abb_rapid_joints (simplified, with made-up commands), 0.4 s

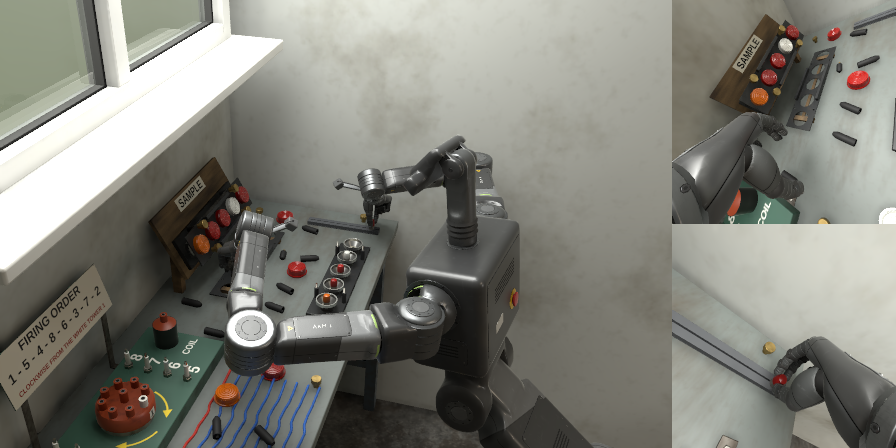R joints 95 71 -92 110 -129 104 -66, 466 -459 40, 1 -6 -100, 22 -97 6, 10, tips 15 33 124, 24 57 125, 6 58 125, -10 40 59, -21 39 54. L joints 102 44 -78 106 76 -72 33, 540 121 154, 0 0 -100, -87 50 0, 74, tips 15 -2 124, 24 -91 125, 6 -91 125, -10 -40 66, -21 -39 60. Torso joints 190. Base. Camera -294 1261 1132, 39 -77 -51, -88 -47 2
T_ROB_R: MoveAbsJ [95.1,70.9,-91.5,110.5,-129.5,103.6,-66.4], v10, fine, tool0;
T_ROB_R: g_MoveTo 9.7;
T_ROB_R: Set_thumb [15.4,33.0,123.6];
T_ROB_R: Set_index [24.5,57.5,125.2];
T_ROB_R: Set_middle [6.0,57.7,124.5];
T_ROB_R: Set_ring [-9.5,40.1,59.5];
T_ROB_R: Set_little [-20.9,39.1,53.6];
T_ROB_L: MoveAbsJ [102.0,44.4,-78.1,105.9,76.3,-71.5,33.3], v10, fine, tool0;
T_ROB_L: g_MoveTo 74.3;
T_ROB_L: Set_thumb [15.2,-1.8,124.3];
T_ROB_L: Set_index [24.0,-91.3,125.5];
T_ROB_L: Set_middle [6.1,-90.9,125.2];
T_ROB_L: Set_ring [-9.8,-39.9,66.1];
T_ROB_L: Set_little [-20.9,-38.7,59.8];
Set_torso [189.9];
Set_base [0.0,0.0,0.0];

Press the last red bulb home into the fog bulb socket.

T_ROB_R: MoveAbsJ [98.8,71.4,-93.4,111.3,-128.2,103.8,-68.3], v40, fine, tool0;
T_ROB_R: g_MoveTo 0.0;
T_ROB_R: Set_thumb [17.5,54.8,115.6];
T_ROB_R: Set_index [21.8,45.9,120.9];
T_ROB_R: Set_middle [5.4,47.0,119.5];
T_ROB_R: Set_ring [-10.5,41.9,55.8];
T_ROB_R: Set_little [-20.6,40.0,52.1];
T_ROB_L: MoveAbsJ [101.9,44.5,-78.1,105.9,76.3,-71.4,33.3], v10, fine, tool0;
T_ROB_L: g_MoveTo 74.5;
T_ROB_L: Set_thumb [15.3,-1.9,124.3];
T_ROB_L: Set_index [24.0,-91.5,125.5];
T_ROB_L: Set_middle [6.1,-91.1,125.2];
T_ROB_L: Set_ring [-9.9,-40.0,66.0];
T_ROB_L: Set_little [-20.6,-38.6,59.8];
Set_base [-0.1,0.1,0.0];
